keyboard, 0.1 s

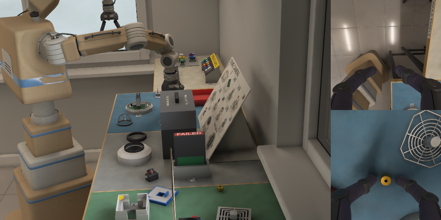R -12 748 1898, 0 100 0, -84 0 -54, 31, tips 0 -24 146, 0 24 147. L -320 521 2428, 0 100 0, 100 0 1, 32, tips 0 24 146, 0 -24 147. Base. Camera 1526, -2 36 93, 100 6 0

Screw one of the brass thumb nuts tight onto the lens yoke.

R> x10
